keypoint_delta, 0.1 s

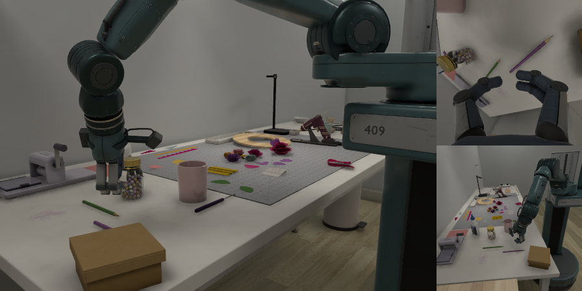R -187 191 628, -4 90 43, 2 43 -90, 19, tips 0 -17 109, 10 16 109, -10 16 109. Camera 289, 0 19 98, 100 0 0

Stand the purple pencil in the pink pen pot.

R486509519505513478495504484t500500500i500499500m500499500
